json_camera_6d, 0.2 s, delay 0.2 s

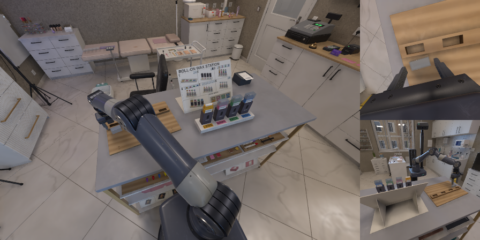R -396 28 815, -8 56 83, 87 -37 33, 73. Base. Head -18 48. Camera 1575, 0 -67 -74
{"arm": {"position": [-0.396, 0.028, 0.815], "rotation": [-0.491, -0.744, 0.454, 0.867, -0.370, 0.333], "gripper": 0.073}, "base": [0.000, 0.000, 0.000], "head": [-0.322, 0.831]}

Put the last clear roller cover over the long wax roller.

{"arm": {"position": [-0.398, 0.034, 0.821], "rotation": [-0.490, -0.746, 0.450, 0.868, -0.367, 0.335], "gripper": 0.073}, "base": [0.000, 0.000, 0.000], "head": [-0.321, 0.832]}
